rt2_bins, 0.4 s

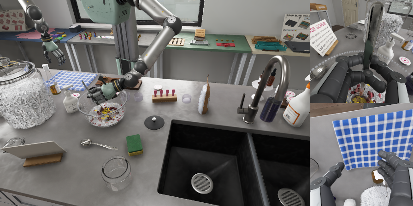R 398 -241 1057, 0 0 -100, -22 97 0, 78, tips 0 -50 145, 23 46 147, 0 46 147, -23 47 147. L 623 285 1055, 61 -72 -33, -76 -65 1, 0, tips 0 23 138, 23 21 119, 0 25 87, -23 22 116. Base. Camera 1113 936 1597, -69 -38 -62, -47 88 -3

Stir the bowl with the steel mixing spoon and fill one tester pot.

0 128 128 128 128 128 128 96 128 128 128 128 128 128 128 128 128 128 128 128 124 150 124 140 137 145 255 128 128 128 128 128 128 128 128 128 128 128 128 128 128 128
